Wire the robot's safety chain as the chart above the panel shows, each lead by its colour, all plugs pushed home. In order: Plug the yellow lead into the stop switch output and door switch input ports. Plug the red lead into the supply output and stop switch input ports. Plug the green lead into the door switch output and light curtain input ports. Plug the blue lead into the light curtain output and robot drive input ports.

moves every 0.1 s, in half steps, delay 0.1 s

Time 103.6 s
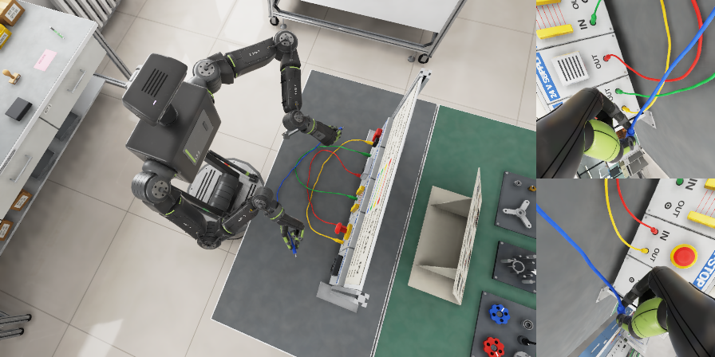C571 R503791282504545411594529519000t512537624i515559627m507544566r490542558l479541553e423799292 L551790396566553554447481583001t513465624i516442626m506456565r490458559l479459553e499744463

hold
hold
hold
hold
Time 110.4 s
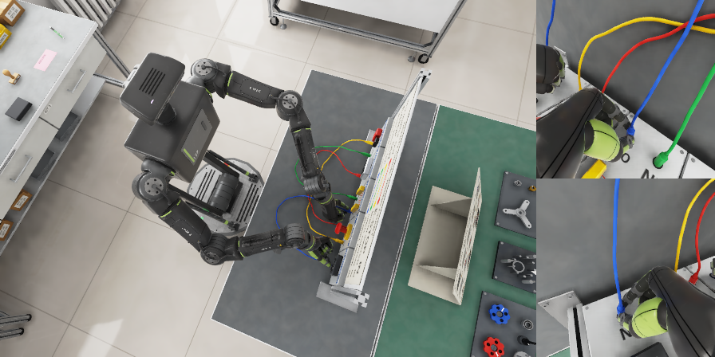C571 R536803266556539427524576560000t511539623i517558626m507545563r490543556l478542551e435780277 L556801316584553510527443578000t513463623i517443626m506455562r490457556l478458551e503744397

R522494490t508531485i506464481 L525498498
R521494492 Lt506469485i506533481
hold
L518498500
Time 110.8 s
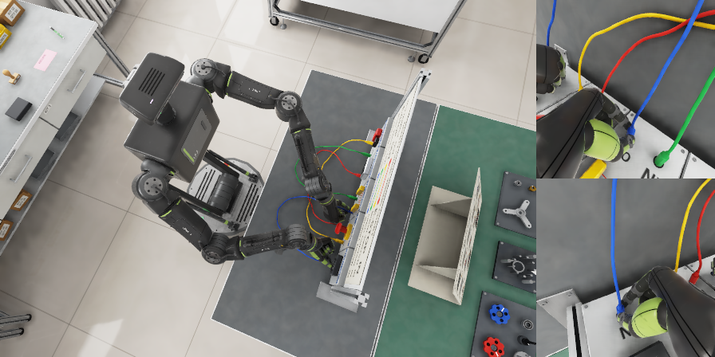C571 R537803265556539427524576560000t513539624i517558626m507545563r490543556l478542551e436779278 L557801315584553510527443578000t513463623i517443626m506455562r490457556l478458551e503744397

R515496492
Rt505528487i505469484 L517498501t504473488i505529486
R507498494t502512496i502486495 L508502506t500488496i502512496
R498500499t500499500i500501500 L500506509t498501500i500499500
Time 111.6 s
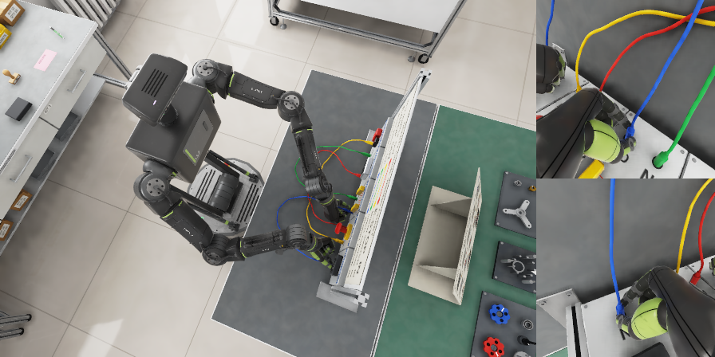C571 R537804265557538427524577559005t513534624i517563627m507545563r490543556l478541551e435780277 L558802316584553510527443578005t514467624i516439626m506455562r490457556l478458551e504744399

R455478525t502492500i499504499m500498507l501499505 L451474515t501506501i499495500m500501508r500502507l500501505
R442470530t501498500m499500506l500500503 L437466521m500500506r500501505l500501504e511474527
R429462529i500499500m499501505r500500502l500500502 L430460531t500499500m500500506r500500504
R419456526m500500502r500500502l500500502 L426456541502500501500t500499500m500500502r500500502l500500502
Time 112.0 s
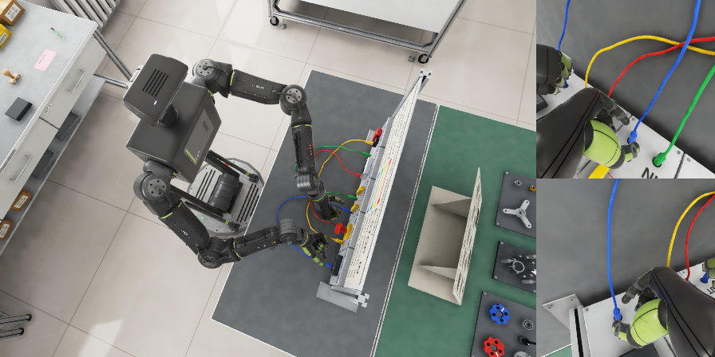C571 R526799271557538427524577559016t515525624i515569625m506543571r490541562l479539556e427783273 L547796319585552509527443578016t515475625i515431626m506457571r490459563l478461557e507738406

R414450519m500500502r500500502e459506479 L425452547m500500502r500500502l501500502
R413448510r500500502l500500502 L430448551m500500502
R422452501r500500502 L441452552r500501501l500500502
R436458495l500500502 L455460550
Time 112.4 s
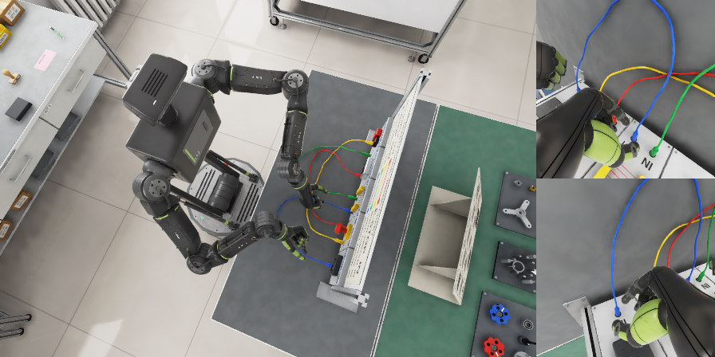C571 R508788274557538427525577559015t515526624i515568626m506543574r490541565l478539558e417783267 L531786329585552509527443578015t515474624i515432626m506457574r490459565l479461559e509732416

R461472489 L479474536
R487486485 L500488520
R501494489l501500500 L507496508
hold
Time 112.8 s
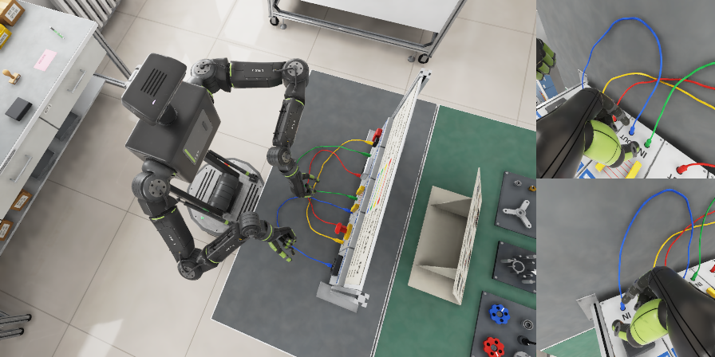C571 R501784271557538427525577559015t515526624i515568626m506543574r490541566l478539560e414781264 L527782335585553509527443578015t515474625i515432626m506457574r490460566l478461560e509730420

hold
hold
hold
R499498502
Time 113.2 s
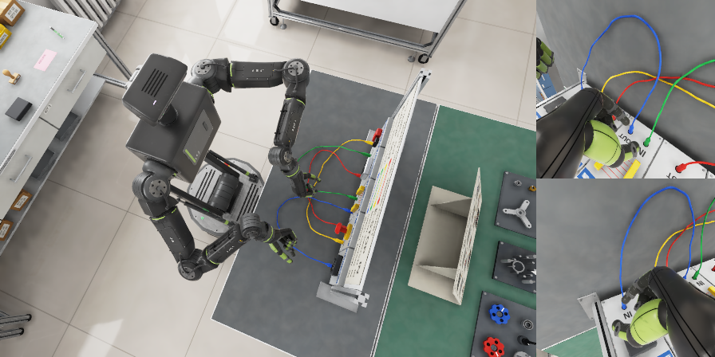C571 R501783271557538427525577559015t515526624i515568626m506543574r490541566l479539559e415781264 L527782335584553510527443577015t515474625i515432626m506457574r490460566l478461560e509730420

hold
hold
hold
hold
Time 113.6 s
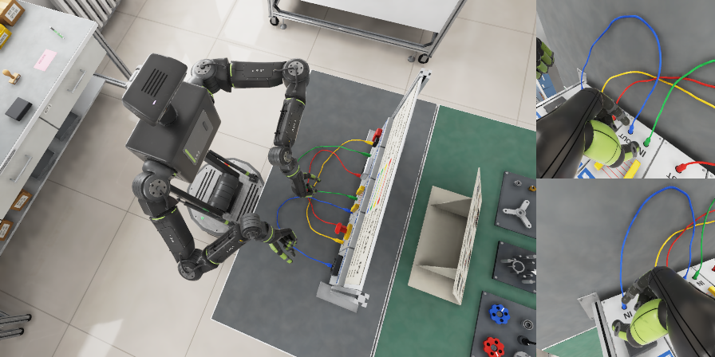C571 R501784271556538427525577559015t515526624i515568626m506543574r490541566l479539559e415781264 L527782335584553510527443577015t515474625i515432626m506457574r490460566l478461560e509730420

hold
hold
hold
hold
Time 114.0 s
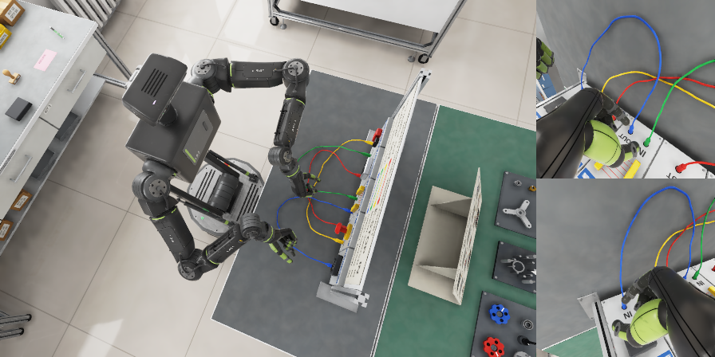C571 R501784271557538427525577559015t515526624i515568626m506543574r490541566l479539559e415781264 L527782335584553510527443577015t515474625i515432626m506457574r490460566l478461560e509730420

hold
hold
hold
hold
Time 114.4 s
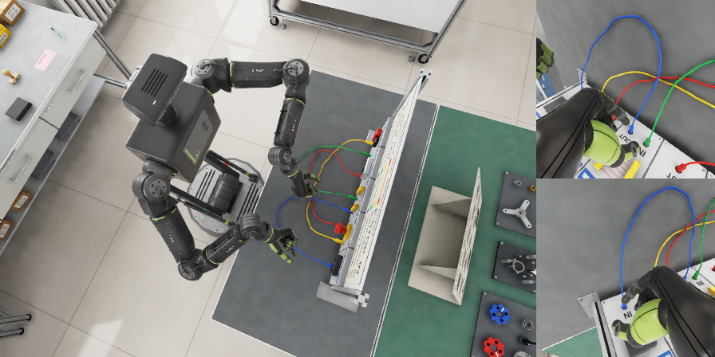C571 R501784271557538427525577559015t515526624i515568626m506543574r490541566l479539559e415781264 L527782335584553510527443577015t515474625i515432626m506457574r490460566l478461560e509730420

done
